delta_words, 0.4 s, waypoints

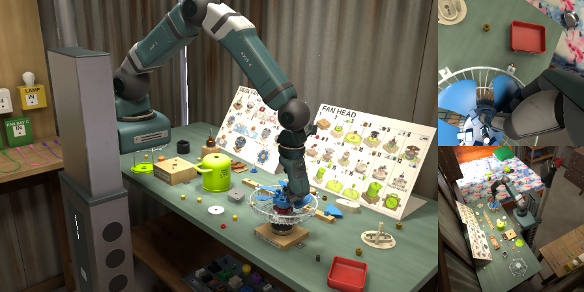R 176 476 937, -25 80 55, 33 60 -73, 0, tips 43 35 123, 20 40 116, 5 40 64. Base. Camera 615, 0 33 94, 100 0 0

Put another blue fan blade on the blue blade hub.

R right 1 down 4 away 3 tipaway 0t497504500i499501500m500499500 B500500500
